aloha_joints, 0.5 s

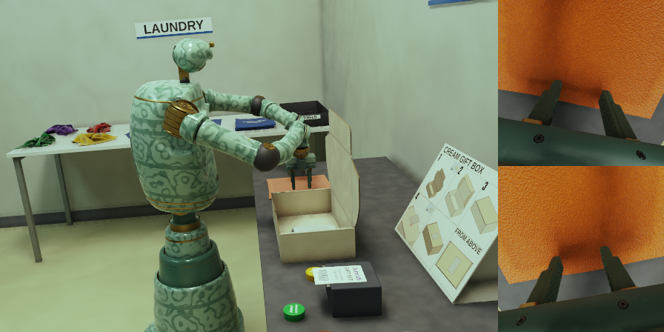R joints 70 21 -74 92 106 -119 17, 476 -82 37, -1 -1 -100, 100 -2 -1, 50. L joints 84 26 -93 93 109 -99 8, 479 99 38, -1 0 -100, -100 1 1, 50. Torso joints 338. Base. Camera 269 -1857 638, 1 96 -27, 100 -3 -8
[1.465, 0.454, -1.616, 1.622, 1.905, -1.735, 0.136, 0.45, 1.218, 0.375, -1.288, 1.605, 1.842, -2.081, 0.296, 0.45, 0.338, 0.000, 0.000, 0.000]

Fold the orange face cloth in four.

[1.438, 0.449, -1.617, 1.604, 1.869, -1.713, 0.118, 0.45, 1.191, 0.371, -1.285, 1.587, 1.798, -2.056, 0.266, 0.45, 0.338, 0.000, 0.000, 0.000]
